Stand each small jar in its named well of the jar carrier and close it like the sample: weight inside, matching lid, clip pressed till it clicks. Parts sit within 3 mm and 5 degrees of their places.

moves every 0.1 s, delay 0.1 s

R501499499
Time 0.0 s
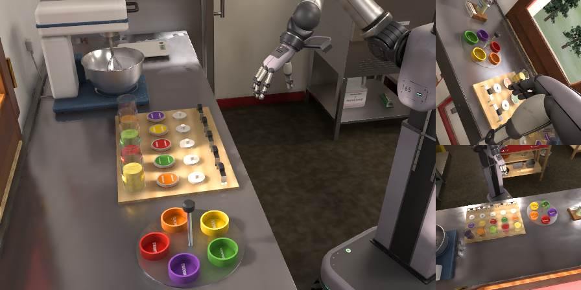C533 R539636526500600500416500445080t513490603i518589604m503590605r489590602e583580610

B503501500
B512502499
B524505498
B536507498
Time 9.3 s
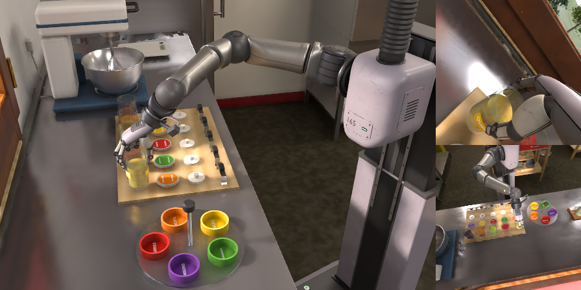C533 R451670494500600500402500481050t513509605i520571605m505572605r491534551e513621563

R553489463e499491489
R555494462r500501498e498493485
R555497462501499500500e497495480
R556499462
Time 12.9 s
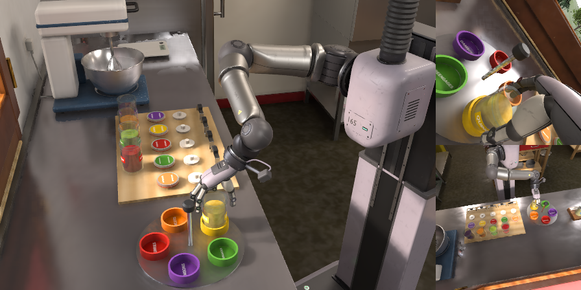C533 R499678461500600501402500480070t513498605i520580605m506580605r491535553e512619540

R496463505t500497500i500504500m500503500e501488511
R487462514
R476470526m500503500
R465481537
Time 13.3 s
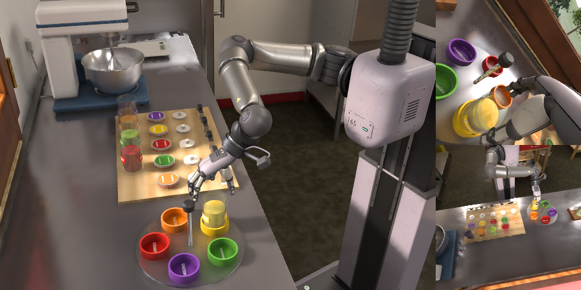C533 R498669462500600500402500480074t513496605i520583605m506582605r491534555e513616543

R458490544
R455496547e504505547
R454498548e505509543
R454500548e506511539
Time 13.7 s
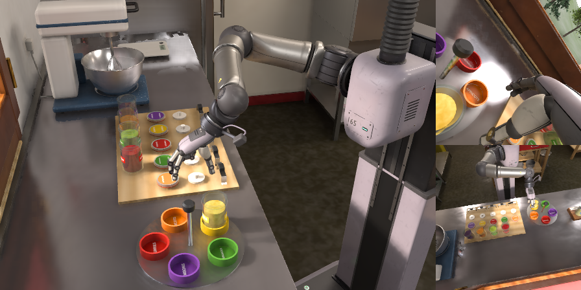C533 R484664476500600500402500480076t513495605i520584605m506583605r491534555e513614557

R454500547
R454501547
R455501547
R455501548
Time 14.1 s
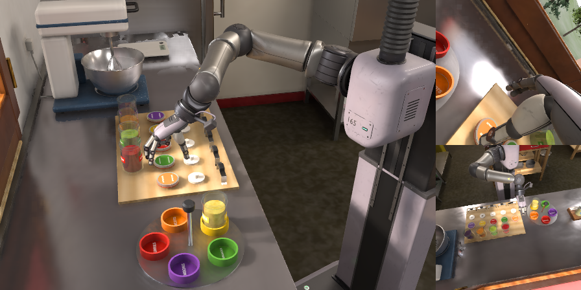C533 R468664492500600500402500480076t513495605i520584605m506583605r491534555e515618569

R455501548
R454500548e506508516
R457500545
R462500540
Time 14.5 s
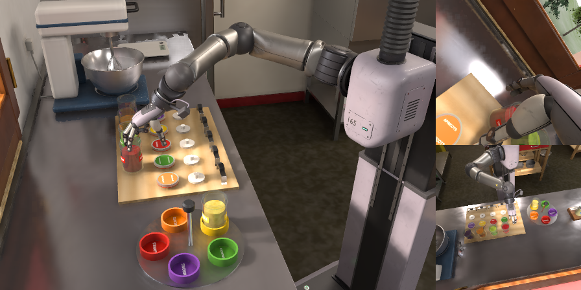C533 R453665507500600500402500480076t513495605i520584605m506583605r491534555e518619576

R472500530
R484500517
hold
hold
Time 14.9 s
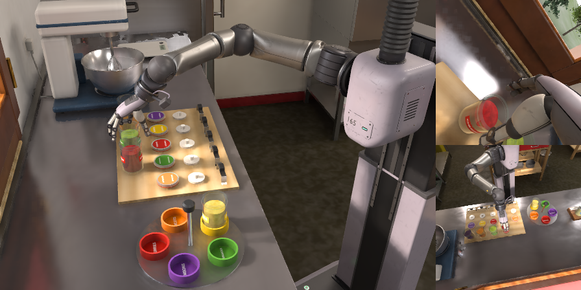C533 R442665519500600500402500480076t513495605i520584605m506583605r491534555e518621577

R501499499499500500500
hold
hold
R502508499
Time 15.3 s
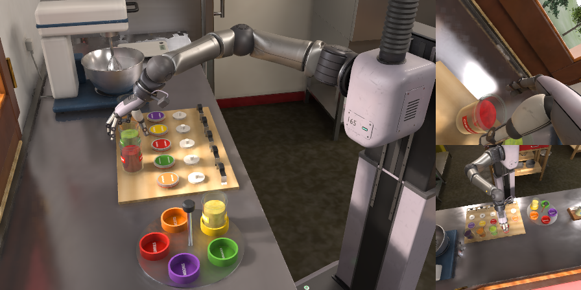C533 R441665519500600500402500480076t513495605i520584605m506583605r491534555e518621577

R502517499
R502524499
R501525499t500503500i499496500m500497500
R501520499t500504501i499498501m500498500
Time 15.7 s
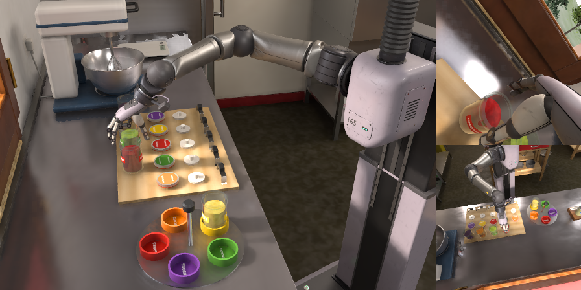C533 R441670519500600500402500480076t513495605i520584605m506583605r491534555e518622577

R501514499t500513502i499494501m500494500r500500498
R501508499t500501500i500499500m500499500r500499500
Rt500510501i500494500m500494500r500500499
Rt501519499i500491500m500490499r500500498
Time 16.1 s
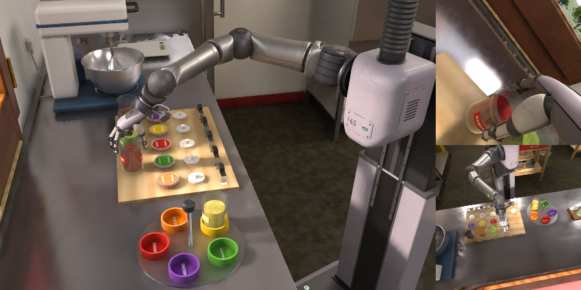C533 R441676519500600500402500480063t513503606i519579606m506579605r491534554e518623577

Rt501522499i500489500m500489499
Rt501519498i500491500m500491499r500500498
R501497498t500518498i499491500m500490499r500500498
R504491489t501521495i499488499m499487498r500500498
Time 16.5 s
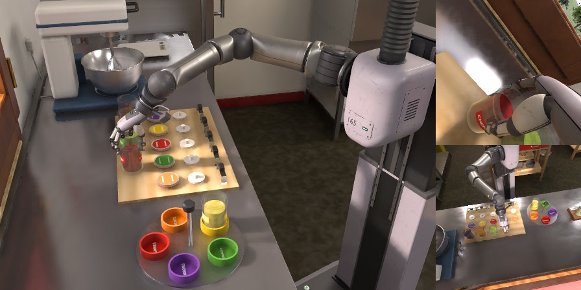C533 R441676519500600500402500480051t513510606i520574606m506574605r491534552e518623577

R508484477r500500498e496496490
R513482461t501522495i499487499m500486498r500500498e493495482
R517483448t501526494i499485498m500484497r500501498e491495474
R520487439t502528494i499484498m500483497r500501498e488494464
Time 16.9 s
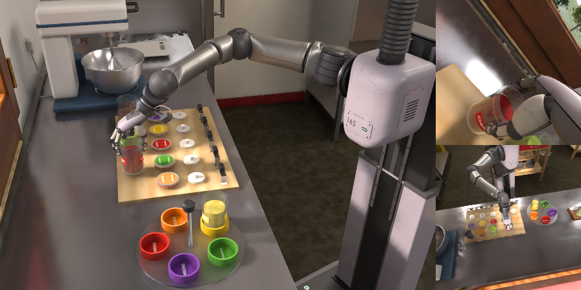C533 R444672510500600499402500480050t513509605i520572606m505573605r491534550e516622574

R521491436e489494460
R522494435e491495458
R521494435i499486499m500485497r500501499
R522494435
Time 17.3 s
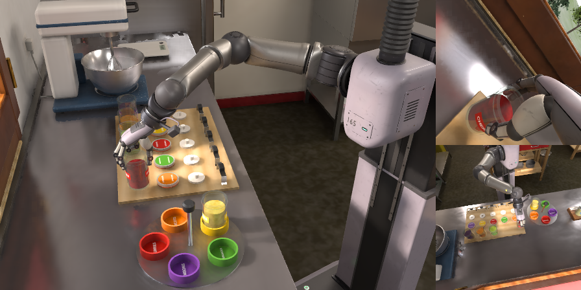C533 R450670489500600500402500480050t513509605i520571605m505572605r491535548e513620561

R522495435
R522495435e501498446
R521496435e504503443
R521497435
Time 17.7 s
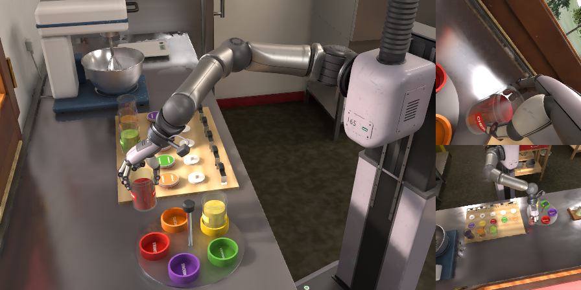C533 R457669468500600500402500480050t513509605i520571606m505572605r491536547e512619544

R521498436
R520501443
R517503452
R512502469
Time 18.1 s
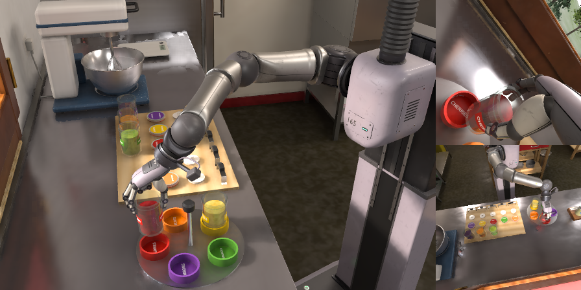C533 R464669447501600500402501480050t513509605i520571606m505572605r491536547e516620524

hold
hold
hold
hold
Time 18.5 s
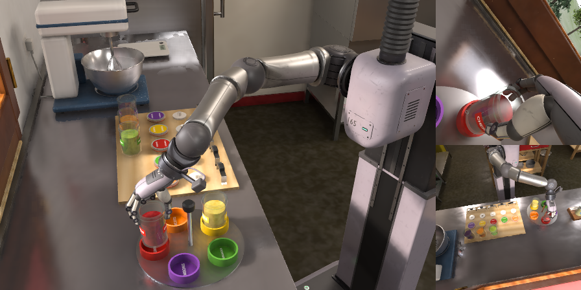C533 R466670441500600500402500480050t513509605i520571606m505572605r491536547e519621517

hold
R501501500
R500505500
R500511500
R500515500
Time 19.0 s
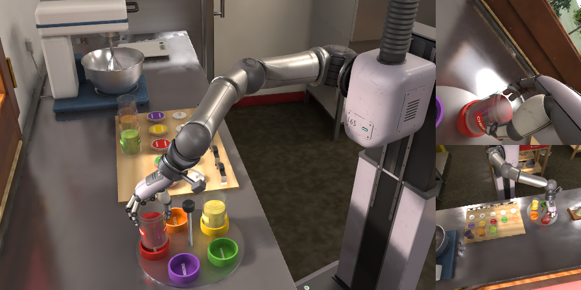C533 R465671441500600500402500480050t513509605i520571606m505572605r491536547e519621516

R501517500
R501516500e500511500
R502511500
hold
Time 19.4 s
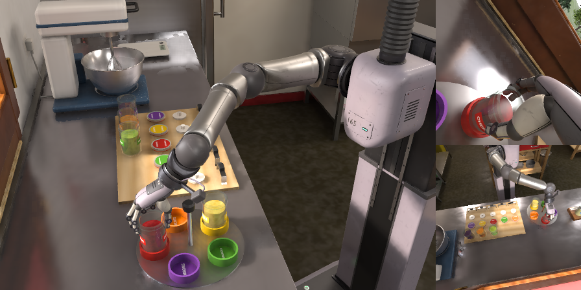C533 R465677441500600500402500480050t513509605i520571606m505572605r491536547e519624516

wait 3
R501499501
R501500501
hold
hold
Rt501522496i498489499m500488498
R501500500t500508500i499496500m500496500
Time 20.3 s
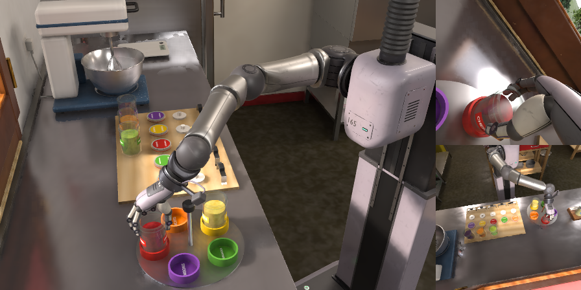C533 R465678441500600499402500480050t513509605i520571606m505572605r491536547e519626516

Rt500499500i500501500m500501500
Rt500498500i501502500m500502500
Rt500498500i500504500m500503500
Rt500497500i500504500m500504500
Rt500491499i500507500m500507500r500499504
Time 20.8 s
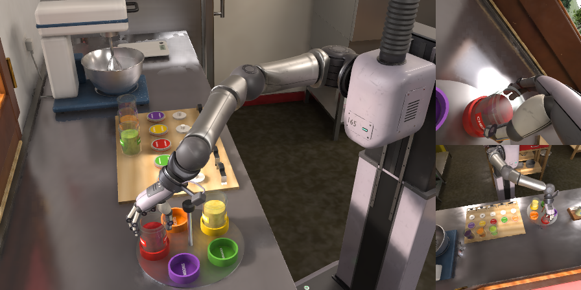C533 R465678441500600500402500480056t513505605i520574606m505575605r491536547e519626516

R501499500i500505500m500505500
Rt500495500r500499505
Rt500499500r500499504
R501496500r500499504
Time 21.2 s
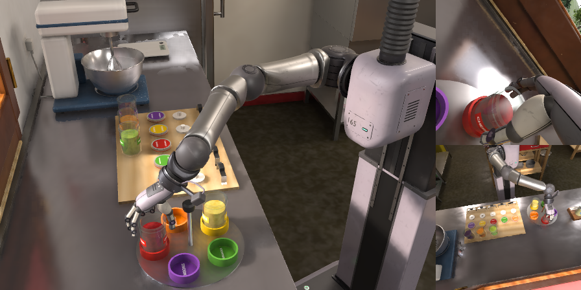C533 R465678441500600500402500480070t513497604i520580606m505580605r491535552e519626516

R501481500
R501465503t500497500i500504500m500504500
R497460517
R492466534e487482535
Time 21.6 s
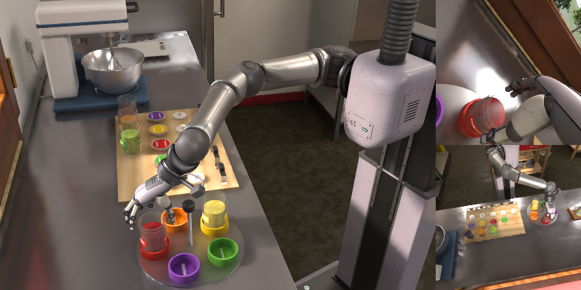C533 R465672442500600500402500480073t513496604i520582606m505582605r492534555e519623516

R486477552e483489552
R483486563
R482493568
R483496570
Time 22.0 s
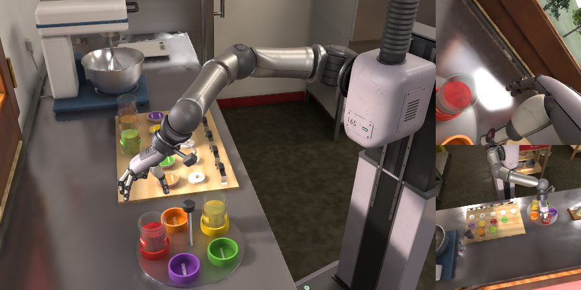C533 R460665459500600499402500480076t513495604i520584606m506584605r492534555e514618531

R483498570e497501561
R483500570501500500500e501504558
R482500570e505506556
R482500570
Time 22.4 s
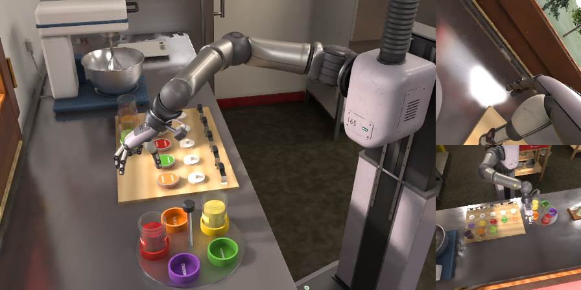C533 R453664482500600500402500480076t513495604i520584606m506584605r492534555e512618552

R482500570
R483500570
R483500569
R482500569
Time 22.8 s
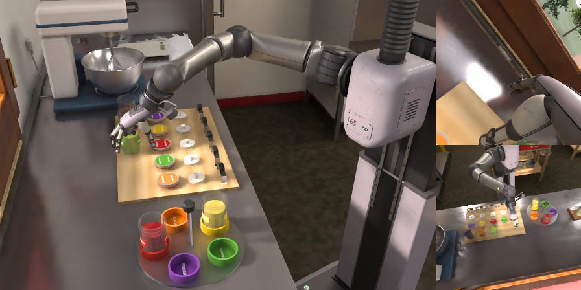C533 R447665506500600500402500480076t513495604i520584606m505584605r492534555e515619569

R482501570e516508535
R482501569e514511530
R484500563
R486500553
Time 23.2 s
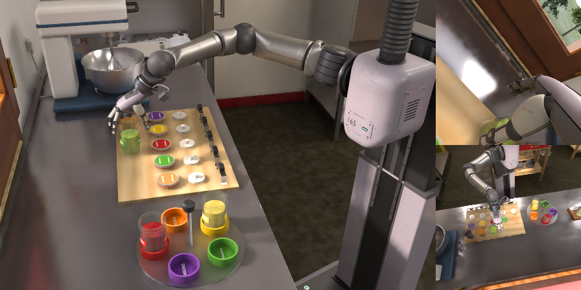C533 R440665529500600500402500480076t513495604i520584606m505584605r492534555e520621582

R491499534
R496499517
hold
hold
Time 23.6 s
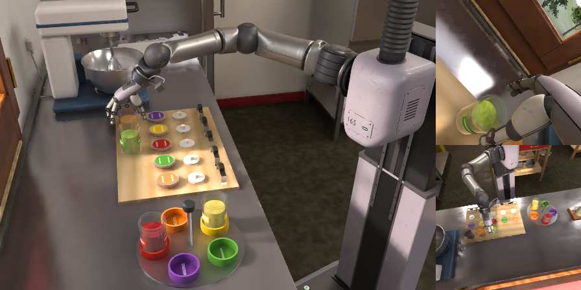C533 R437665540500600500402500480076t513495604i520584606m505584605r492534555e523623586

hold
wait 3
R501499498
hold
hold
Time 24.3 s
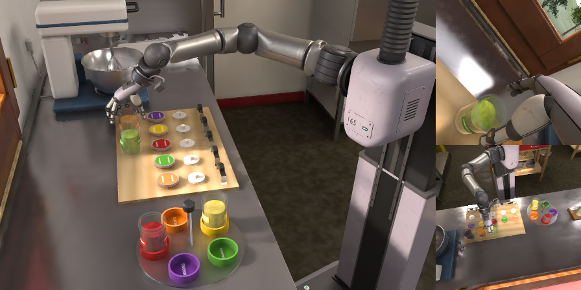C533 R436665540500600500402500480076t513495604i520584606m505584605r492534555e523623586

hold
R502508499
R502518499
R502525499
R502526500t500504500i500497500m500496500
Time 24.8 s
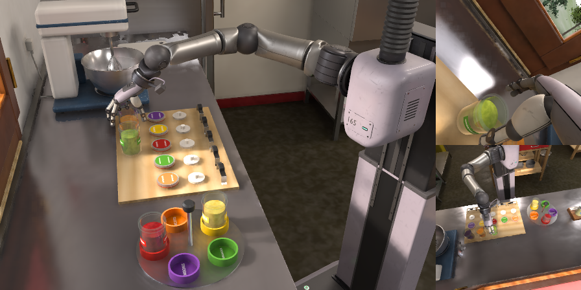C533 R437668540500600500402500480076t513495604i520584606m505584605r492534555e523623586

R501520499t500505501i500499500m500498500
R501514500t500514501i499494501m500493500r500500498
R501507499t500502500i499500500m500499500r500500501
Rt500510501i500495501m500494500r500500499
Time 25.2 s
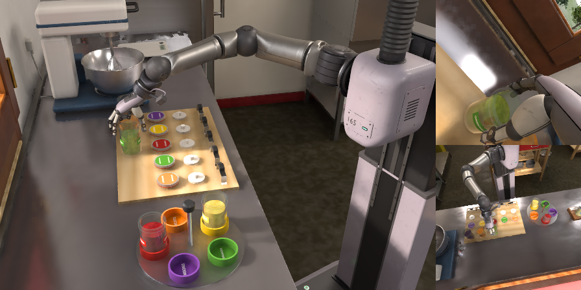C533 R437675540500600500402500480067t513501605i520581606m505580605r492534555e523625586

Rt499494499i500500499m500501500r500500501
Rt499499499m500496500
Rt500493499i500493499m500489500
Ri500490500
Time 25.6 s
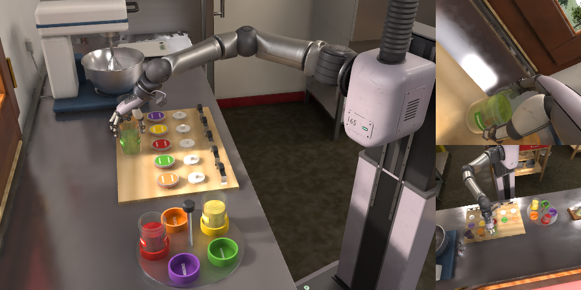C533 R437676540500600500402500480063t513502605i520579606m505577605r492534555e523625586

Rt500497500i500489500m500495500
Rt500505500i500502500m500500499
Rt500518500i499500500m500497499r500500498
Rt501528498i499494500m500491498
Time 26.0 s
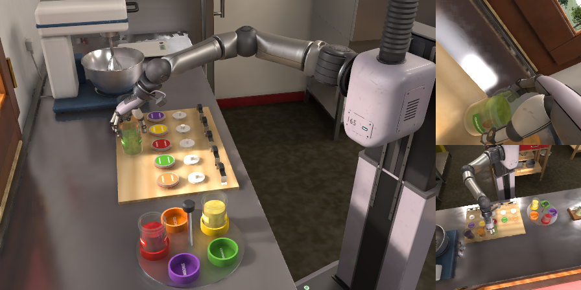C533 R437676540500600500402500480057t513499605i520570606m505570605r492534555e523625586

Rt501527497i500490499m500487497r500500497
R502497498t502526496i500486498m499482495
R507488489t502527495m499480495r500500498
R515478478r500500498
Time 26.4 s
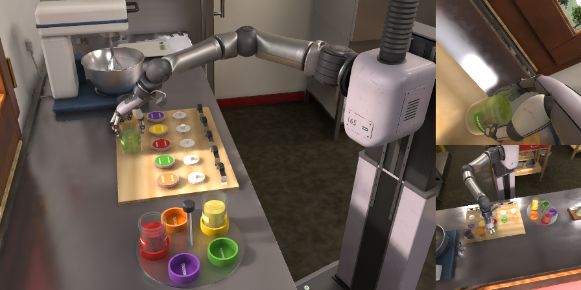C533 R437676540500600500402500480050t513507605i520570606m505570605r492534552e523625586

R524470463r500500498
R532469451
R536470444t501528495m500482496r500501498e495491490
R538472442e492491485
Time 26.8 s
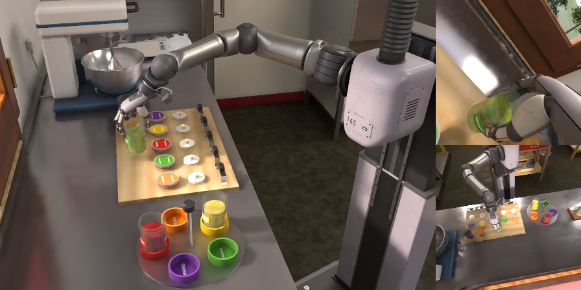C533 R443669530500600500402500480050t513506605i520569605m505569605r492534550e522623586

R539474441e491490482
R539475441m500482495r500501498e489489477
R539475441
R539476441
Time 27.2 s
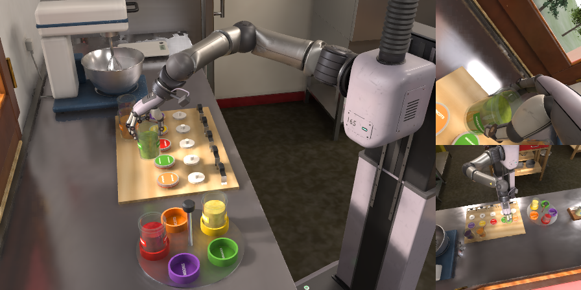C533 R456660511500600500402500480050t513506605i520569605m505569605r492535548e520619580

R539475441
R540476440
R540476440e492482457
R540476440e494483453
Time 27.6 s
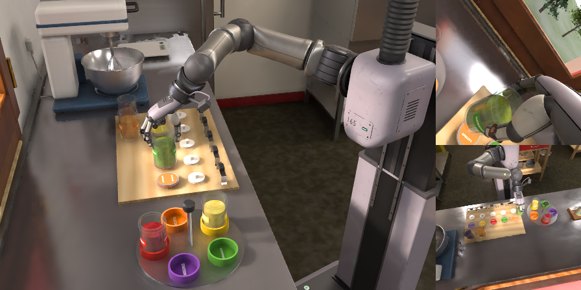C533 R469653491500600500402500480050t513506605i520569605m505569605r491536547e516613568

R539476441e497483451
R539476441e500483448
R540477441e504483446
R540478440e508484444
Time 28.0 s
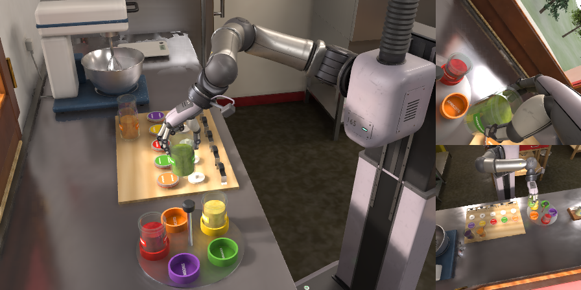C533 R482645471500600500402500480050t513506605i520569605m505569605r491536547e515608552

R541485440e511488443
R540495441e513494443
R537515446499499500500
R531535455
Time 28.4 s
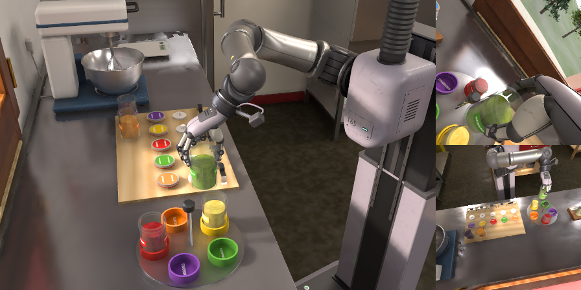C533 R495640452500600500402500480050t513506605i520569605m505569605r491536547e518603532

R523553467e504522468
R515561478e500529477
R509561488
R506553494
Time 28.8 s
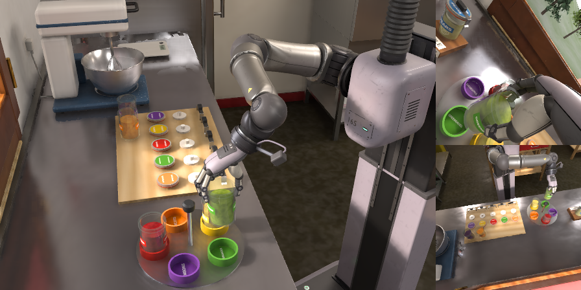C533 R503655439500600500402500479050t513506604i520569605m505569605r491536547e520609520

R504535498
R502517500
hold
hold
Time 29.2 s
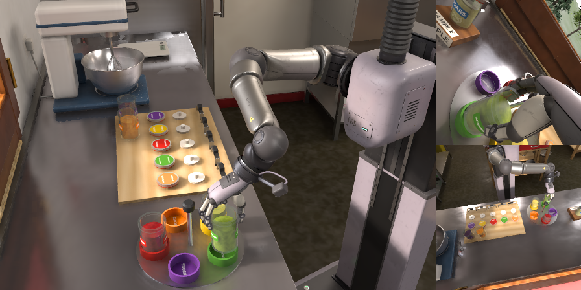C533 R504670437500600500402500479050t513506605i520569605m505569605r491536547e520615518

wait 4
R502498501
Rt500528495i498488498r500501500
hold
R501498501
hold
hold
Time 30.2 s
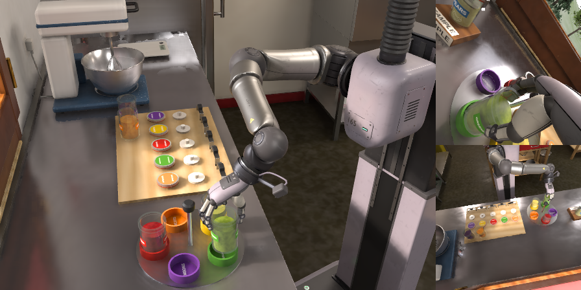C533 R504670437500600500402500479050t513506604i519569605m505569605r491536547e519615518

R499500500
R498502500
R498509500
R500516500
R501519500
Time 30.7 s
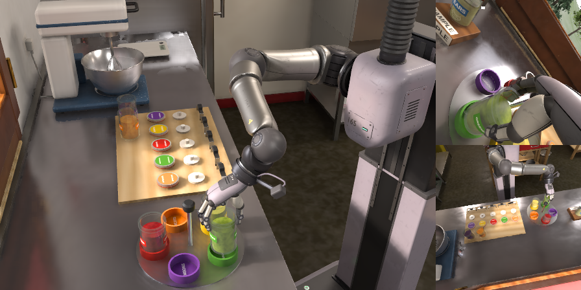C533 R503671437500600500402500479050t513506604i519569605m505569605r491537547e519616518

R502519500
R501512501e499509498
R501505500
hold
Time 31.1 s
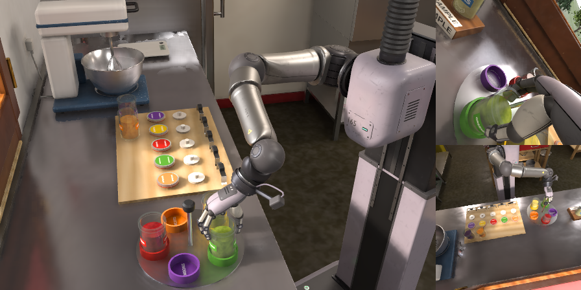C533 R503678437500600500402500479050t513506604i519569605m505569605r491537547e519619517

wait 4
R502500500
hold
hold
hold
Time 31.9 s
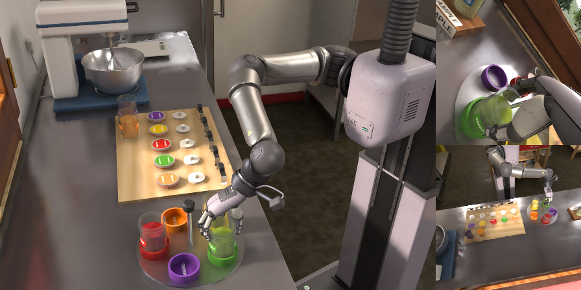C533 R503678437500600499402500479050t512506604i519569605m505569605r491537547e519620517

R501501500t500515499i499494500m500491498
Rt500499500i500500501m500499500
Rt500499500i500502500m500501500
Rt500498500i500503500m500503500
Rt500498500i500504499m500504500
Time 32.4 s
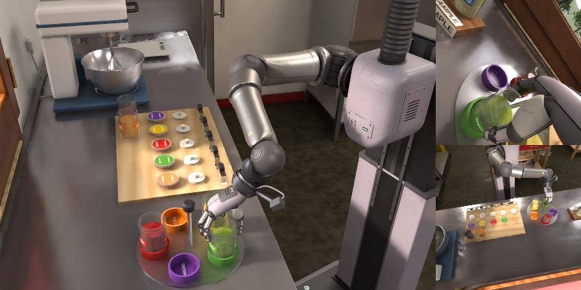C533 R503678437500600500402500479054t512503604i519570605m505570605r491537547e519620517

Rt500494500i500508500m500509500r500499502
Rt500493500i500508500m500508500r500499504
Rt500495500r500499504
Rt501500500r500499505
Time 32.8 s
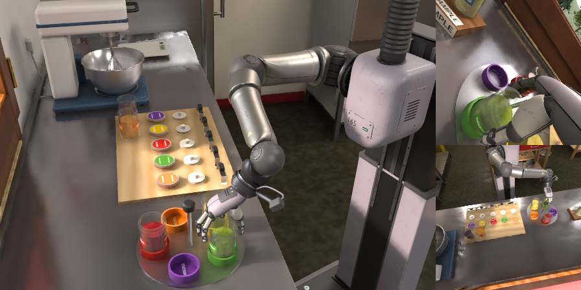C533 R503678437500600500402500479069t512497604i519579605m505579605r492535550e519620517

Rt500502500r500499504
R501489500i501500500r500499503
R501471500r500499502
R500453504t500497500i500504500m500504500e501478506
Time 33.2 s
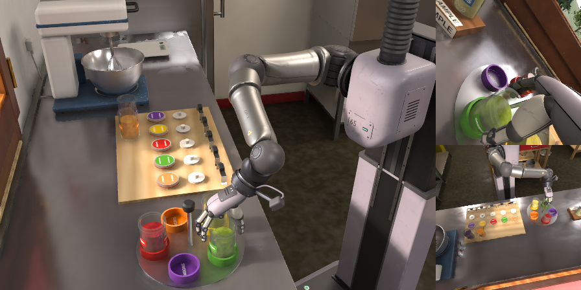C533 R503677437500600500402500479069t513498604i520580605m505580605r492534554e519619517

R496440510e500473512
R490441522e496475524
R481449536e492478537
R474464549e489486548
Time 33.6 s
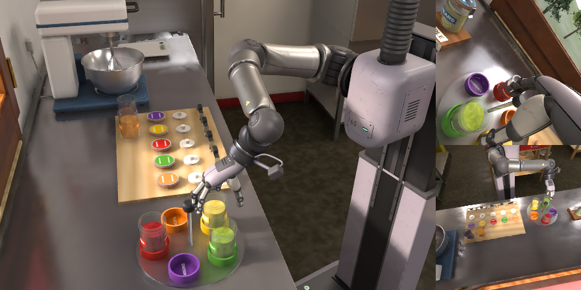C533 R501659441500600499402500479076t513495604i520584605m505584605r492534555e519611522

R469479557e489493556
R467492561e490501559
R467500562501501500500e493506559
R467505563
